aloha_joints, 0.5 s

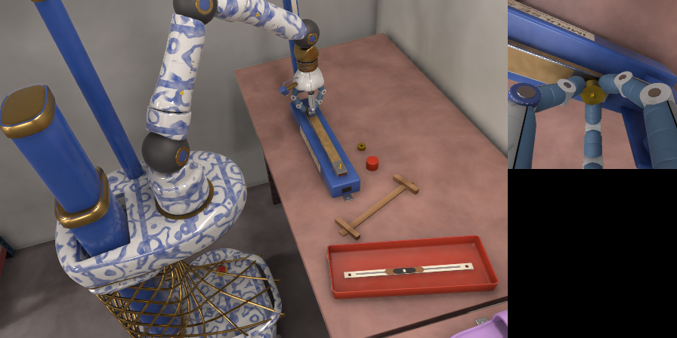R joints -41 32 -26 100 18 51 -69, 497 174 859, 0 0 -100, 22 98 0, 18, tips 0 -16 145, 15 7 145, -14 10 144. Torso joints 459. Camera 130 -788 1662, 11 70 -71, 94 -30 -15
[-0.715, 0.567, -0.446, 1.749, 0.306, 0.895, -1.211, 0.12, 0.000, -0.016, 0.145, 0.015, 0.007, 0.145, -0.014, 0.010, 0.144, 0.459]

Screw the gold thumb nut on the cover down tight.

[-0.727, 0.571, -0.463, 1.745, 0.317, 0.902, -1.147, 0.02, 0.001, 0.006, 0.132, -0.015, -0.007, 0.123, 0.005, -0.007, 0.128, 0.459]
